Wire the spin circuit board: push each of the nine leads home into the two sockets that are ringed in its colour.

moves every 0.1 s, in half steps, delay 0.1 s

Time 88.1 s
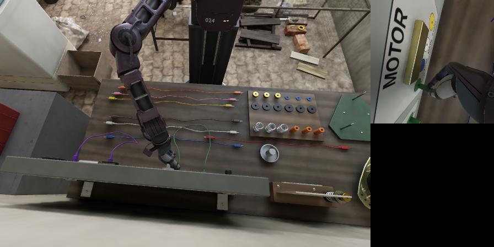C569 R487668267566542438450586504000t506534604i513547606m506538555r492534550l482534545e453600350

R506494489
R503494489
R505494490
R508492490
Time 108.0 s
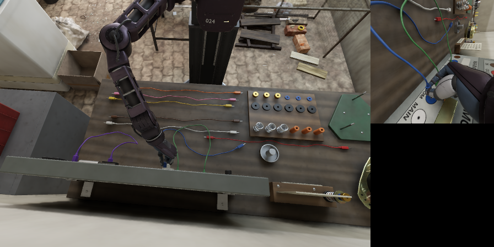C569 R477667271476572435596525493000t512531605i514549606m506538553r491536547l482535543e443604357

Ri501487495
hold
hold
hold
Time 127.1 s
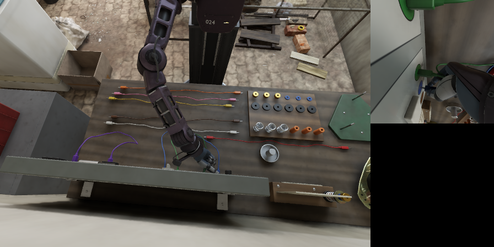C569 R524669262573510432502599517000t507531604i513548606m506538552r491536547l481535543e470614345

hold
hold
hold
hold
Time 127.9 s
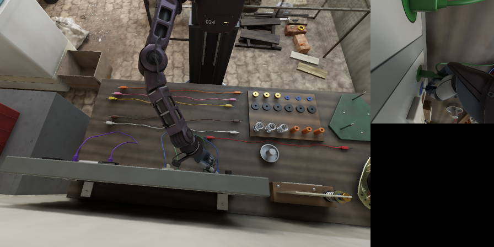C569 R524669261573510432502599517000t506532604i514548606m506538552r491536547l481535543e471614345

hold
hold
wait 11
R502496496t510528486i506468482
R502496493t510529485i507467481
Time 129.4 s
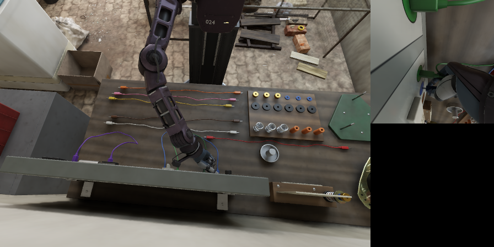C569 R524669261573510432502599517000t506532603i514548606m506538552r491536547l481535543e471614345

hold
R504494496
hold
hold
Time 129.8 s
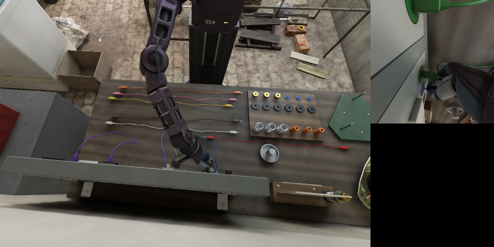C569 R524669261573510432502599517000t505533603i513548606m506538552r491536547l481535543e472614345

hold
R503494497
hold
hold
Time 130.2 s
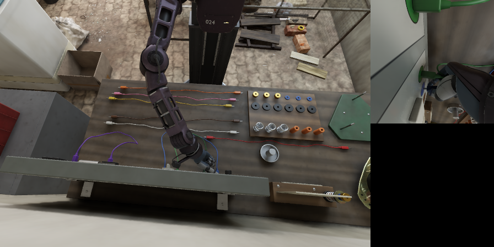C569 R524669260573510432502599517000t504533603i513548606m506538552r491536547l481535543e472614345

hold
hold
hold
hold
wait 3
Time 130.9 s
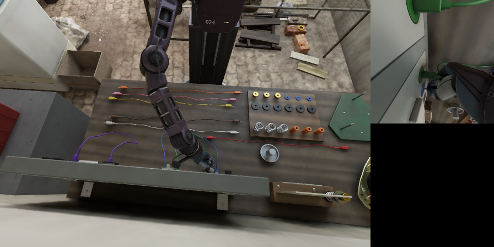C569 R524669260573510432502599517000t504533603i513548606m506538552r491536547l481535543e472614345

hold
hold
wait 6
R504490499t511529485i507465479
R506488500t512530484i508464478
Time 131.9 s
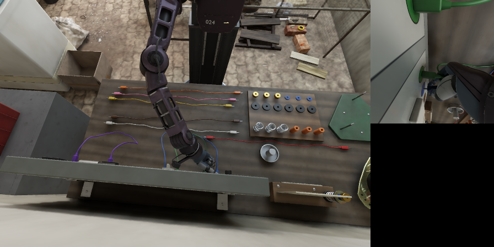C569 R524669260573510432502599517000t504533603i513548606m506538552r491536547l481535543e472614345

R504488499
R504488496
hold
hold
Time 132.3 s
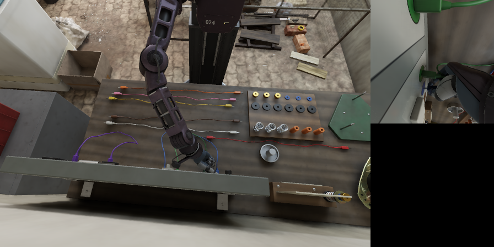C569 R524668260573511432502598517000t505534603i513549607m506538552r491536547l481535543e472614345

hold
hold
hold
hold
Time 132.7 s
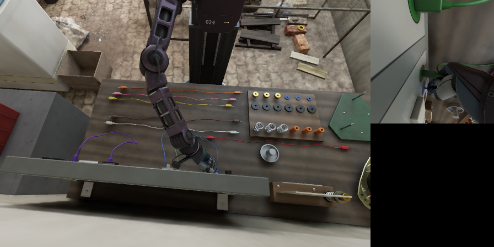C569 R524668260573511432502598517000t505534603i513549607m506538552r491536547l481535543e472614345

hold
hold
hold
R504494504t511529485i508464479
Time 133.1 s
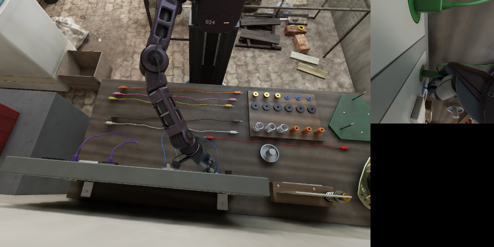C569 R524668260573511432502599517000t505534603i513549607m506538552r491536547l481535543e472614345

R505496512t511527487i507466481
R504498516t510526488i506467483
R502500517t509525488i506468483
Rt511522491i505474487
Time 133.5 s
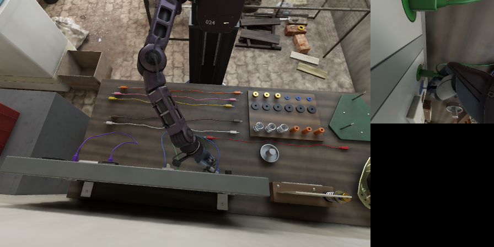C569 R524668262573510432502599516000t502533602i515545606m506538552r491536547l481535543e469612345

Rt515512497i502488494r500501499
Rt510498503i498508505
Rt506498502i498507505
R501498504t506502500i499503502
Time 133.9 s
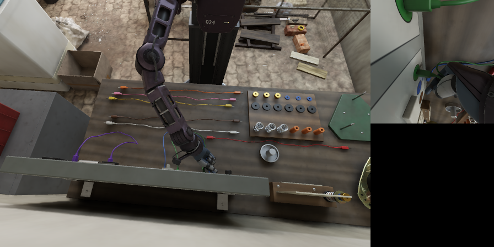C569 R524668263573510432502599516000t508545599i517528598m506538552r491537547l481535543e468613345

Rt506504498i500498499
Rt506505498i501497498
Rt506506497i502495497
Rt506507497
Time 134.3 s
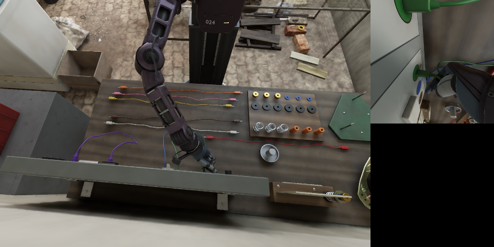C569 R524668263573510432502599516000t508547598i517527598m506539553r491537547l481535543e468612345

Ri501496497
hold
hold
hold
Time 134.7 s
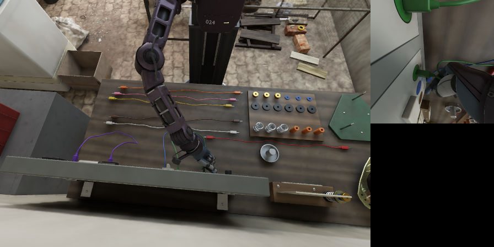C569 R524668263573510432502599516000t508548598i517525597m506539553r491537547l481535543e468612345

hold
hold
Ri500498499
hold
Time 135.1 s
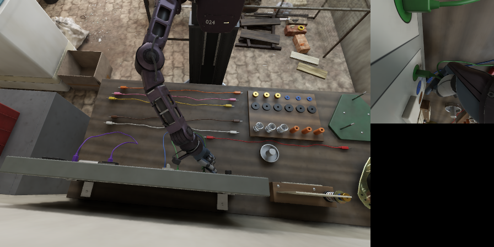C569 R524668263573510432502599516000t509548598i517526597m506539553r491537547l481535543e468612345

R501492501t504503498i500501500m500499500r500499501l500500501
R501480501t502493503i498512505m500498503l501498502
R502460509t501480506i496525508m500498505r500498504l500499504
R505438523t500476506i495528508m500498508r500499505l500499504
R506432536t502480505i496528506r500499504l500499503
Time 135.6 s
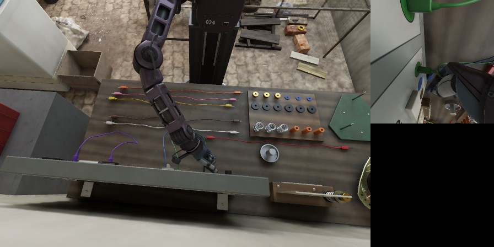C569 R524663264573510432502599516000t507542600i516535600m506537556r491535549l481534545e465605345

R504442543t504486503i497524503m500500505l501500502
R504460540t504495501i499506500r500500502
R503474527i500498500l501500501
R504486516i500494500r500500502l500500501
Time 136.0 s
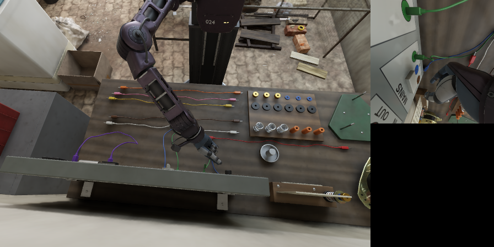C569 R525652272573510432502599516012t511524604i512561605m506536562r491534553l482534548e460592347

Rl500500501
Ri500498500l500500501
Rr500500501
hold
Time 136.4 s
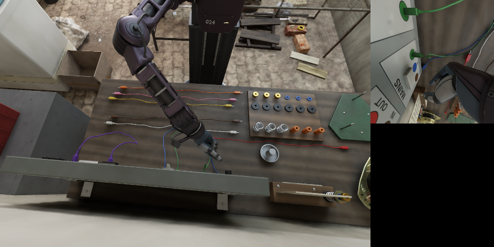C569 R525651273573510432502599516010t512523604i512556606m506537563r491534554l482533549e460591347

Rr500499501
hold
R504498502
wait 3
B500503500
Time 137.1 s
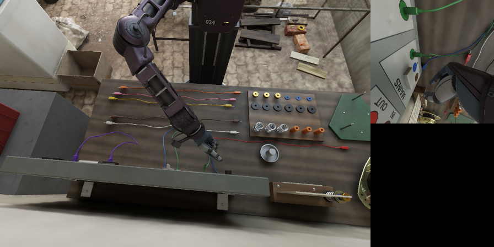C569 R525651273573510432502599516010t512523604i512556606m506537563r491533556l482533549e460591347

B500512500
B500525500
B500538500
B499549500
